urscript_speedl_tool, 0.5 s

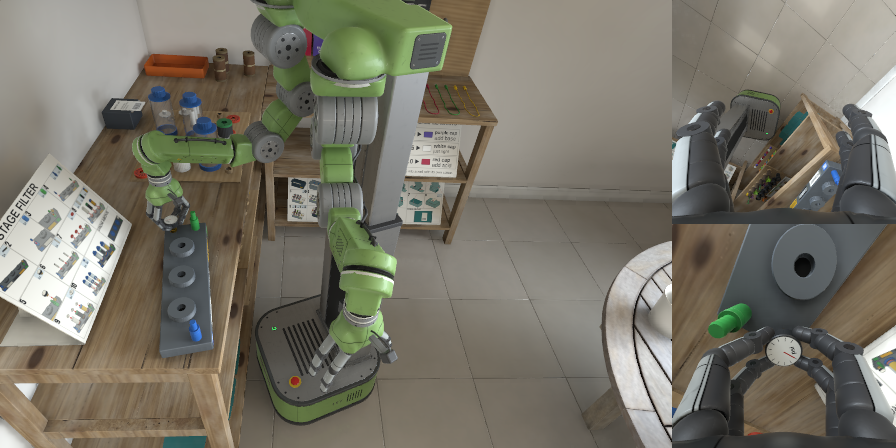R -420 889 928, 0 100 0, -68 0 -73, 19, tips 19 -17 144, 18 17 145, -18 17 145, -18 -18 145. L 86 743 422, 0 100 0, -82 0 -58, 126, tips 18 74 147, 18 -74 147, -18 -74 147, -18 74 147. Base. Camera 965, 5 68 73, 100 -8 0

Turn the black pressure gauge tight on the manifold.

speedl(in_tool([0.000, 0.000, 0.000, 0.00, 0.00, 2.04]), a=5) # right
rq_move(247) # right
set_thumb([0.000, 0.000, 0.000]) # right
set_index([0.000, 0.000, 0.000]) # right
set_middle([0.000, 0.000, 0.000]) # right
set_ring([0.000, 0.000, 0.000]) # right
speedl(in_tool([0.000, -0.001, 0.000, 0.00, 0.00, 0.00]), a=5) # left
rq_move(0) # left
set_thumb([0.000, 0.000, 0.000]) # left
set_index([0.000, 0.000, 0.000]) # left
set_middle([0.000, 0.000, 0.000]) # left
set_ring([0.000, 0.000, 0.000]) # left
set_base([0.000, 0.000, 0.000])
